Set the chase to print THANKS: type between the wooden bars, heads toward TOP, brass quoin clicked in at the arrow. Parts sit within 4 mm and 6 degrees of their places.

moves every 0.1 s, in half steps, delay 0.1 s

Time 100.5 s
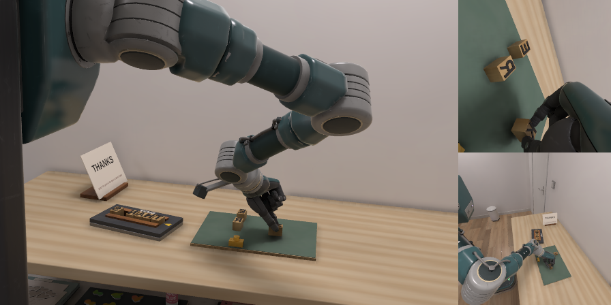C515 R530621542554584492514500599006t515534624i515564625m506545562r490542556l478542551e542534464

R496504499500510500500
R498508500
R498508500
R499506498
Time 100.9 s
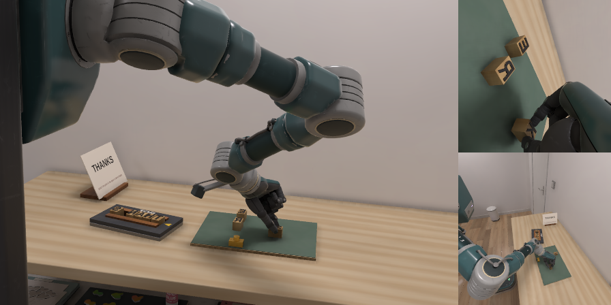C515 R530623542554584489520500598006t515534624i515564625m506545562r490542556l478542551e540536467

hold
Rt500509497i502489497r500501500
hold
hold
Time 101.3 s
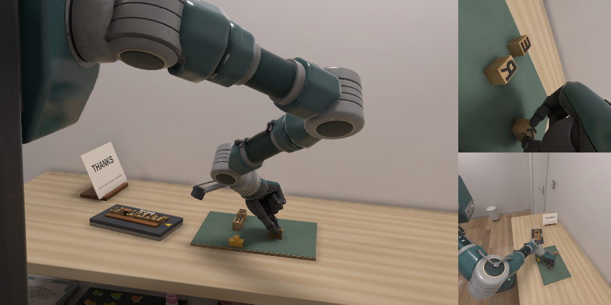C515 R530623542554584489520500598006t515534624i516564625m506545562r490543556l478542551e540536467

Rt500505499i501495499
Rt500501500i499500500r500499500
Rt500499500i499501500
Rt500499500i500502500
Rt500498500i500502500
Rt500497500i500503500
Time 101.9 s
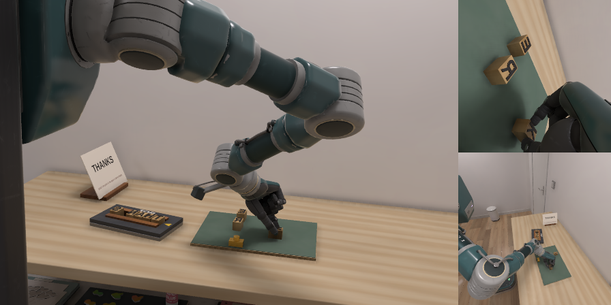C515 R530623542554584489520500598009t515532624i515566625m506545562r490542556l478542551e540536467

R498498500t500489500i500509500m500499504r500499503l500499503
Rt500489500i500507500m500498507r500499504
Rm500498508r500497505l501498506
Rm500500506r500499506
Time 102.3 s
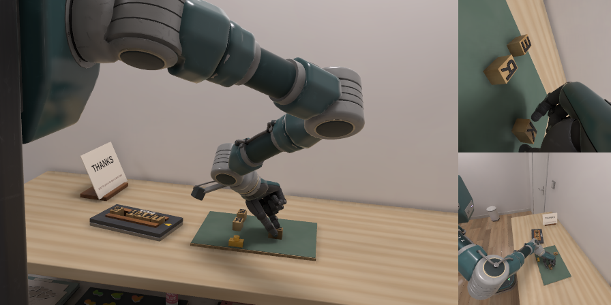C515 R530623542554584489520500598022t515522624i515574625m506543567r490541559l478541554e540536467

Rm500501505l500500503
Rr500501503l500500502
Rr500500502l500500502
Rm500500501
R499490498
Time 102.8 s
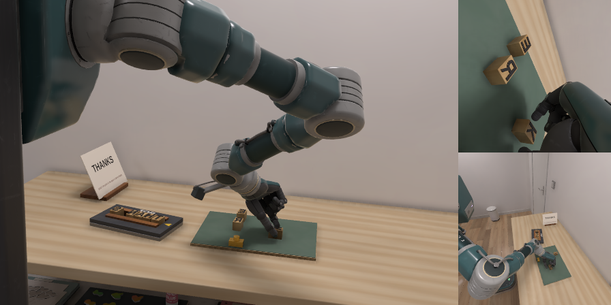C515 R530623542554584489520500598025t515520624i515574625m506544573r490540565l478539558e540536467

R497474497500498500500
R497470497500490500500
R497480497500478500500
R499490496500468498500
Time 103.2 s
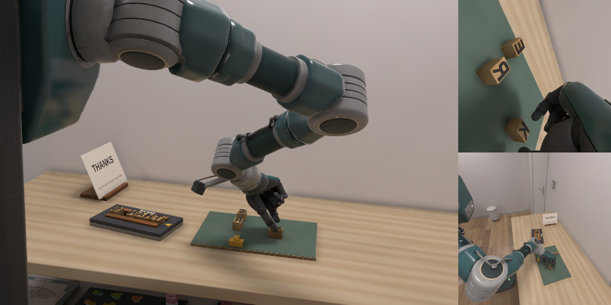C515 R530620542554584491517500599024t515520624i515574625m506544574r490540566l478539559e541534465

R499494496500462498500
R499496496500462500500e520478472
R498496493500462500500
R497496495500462500500
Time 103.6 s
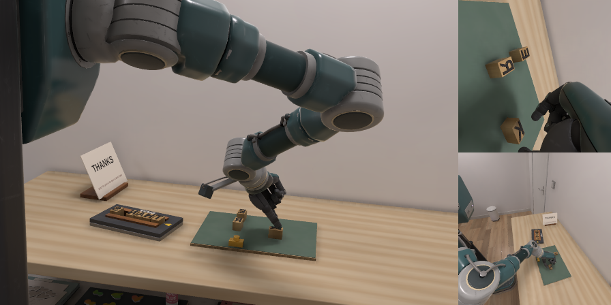C515 R530618542555583503495500600025t515520624i515574625m506544574r490540566l478539559e546531460

R499496496500462500500
R501494496500462500500
R500494494500462502500
R500496494500460502500
